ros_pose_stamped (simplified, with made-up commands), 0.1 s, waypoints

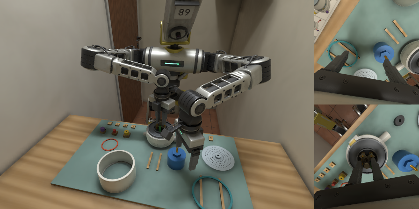R 334 -15 127, 1 0 -100, 50 86 0, 23. L 523 100 142, 0 0 -100, -87 -48 0, 92. Base. Camera 915 73 583, -83 -15 -53, -19 98 1
right_pose: {position: {x: 0.3336, y: -0.0150, z: 0.1273}, orientation: {x: 0.260, y: 0.965, z: -0.001, w: 0.003}}
right_gripper: {position: 0.0235}
left_pose: {position: {x: 0.5229, y: 0.1004, z: 0.1418}, orientation: {x: -0.862, y: 0.508, z: 0.001, w: 0.001}}
left_gripper: {position: 0.0921}
base: {forward: 0.0000, left: 0.0000, turn_left: 0.000}

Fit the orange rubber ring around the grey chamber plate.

right_pose: {position: {x: 0.3354, y: -0.0176, z: 0.1433}, orientation: {x: 0.261, y: 0.965, z: 0.002, w: 0.001}}
left_pose: {position: {x: 0.5225, y: 0.1000, z: 0.1421}, orientation: {x: -0.861, y: 0.509, z: 0.000, w: 0.003}}
base: {forward: -0.0001, left: 0.0000, turn_left: 0.000}
